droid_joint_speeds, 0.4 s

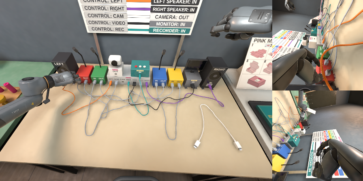R joints 74 119 -77 117 -20 27 73, 553 -299 393, 72 -2 -69, 26 93 25, 9, tips 17 29 107, 26 64 109, 6 44 75, -13 40 67. L joints 22 68 -45 74 -13 32 26, 654 365 73, 74 -4 -67, -20 94 -27, 12, tips 16 -26 124, 25 -66 125, 6 -44 75, -13 -40 66. Torso joints 630. Base. Head 0 50. Camera 127 0 600, 64 0 -77, 0 -100 0

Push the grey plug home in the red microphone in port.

[-0.08, -0.07, 0.17, 0.08, -0.28, -0.16, 0.36, 0.91, 0.000, 0.000, 0.000, 0.000, 0.000, 0.000, 0.000, 0.000, 0.000, 0.000, 0.000, 0.000, 0.00, 0.00, 0.00, 0.00, 0.00, 0.00, 0.00, 0.88, 0.000, 0.000, 0.000, 0.000, 0.000, 0.000, 0.000, 0.000, 0.000, 0.000, 0.000, 0.000, 0.000, 0.000, 0.000, 0.000, 0.00, 0.00]
